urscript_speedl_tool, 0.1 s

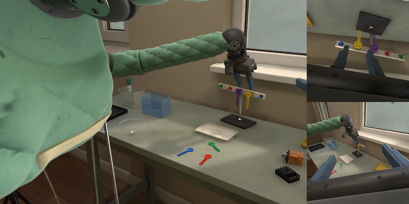R 390 216 689, -7 7 100, 98 -21 8, 110. L 344 380 1158, 34 90 27, -63 1 78, 42. Camera 574, -2 35 94, 100 5 0

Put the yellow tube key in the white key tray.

speedl(in_tool([0.000, 0.000, 0.000, 0.00, 0.00, 0.00]), a=5) # right
rq_move(0) # right
speedl(in_tool([0.000, 0.001, 0.072, 0.00, 0.00, 0.00]), a=5) # left
rq_move(157) # left
